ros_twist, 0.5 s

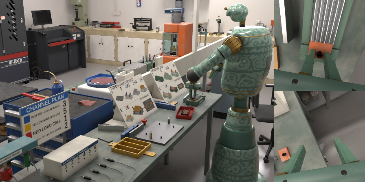R 326 -335 944, 42 -9 -90, -22 -98 0, 66. L 352 68 863, 0 1 -100, -100 7 0, 21. Base. Camera -482 2400 1669, 47 -83 -29, -87 -49 -1

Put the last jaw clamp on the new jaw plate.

right_twist: {linear: {x: 0.000, y: 0.000, z: 0.000}, angular: {x: 0.00, y: 0.00, z: 0.00}}
right_gripper: {position: 0.066}
left_twist: {linear: {x: -0.014, y: 0.113, z: 0.088}, angular: {x: -0.02, y: -0.20, z: 0.81}}
left_gripper: {position: 0.021}
cmd_vel: {linear: {x: 0.000, y: 0.000}, angular: {z: 0.000}}
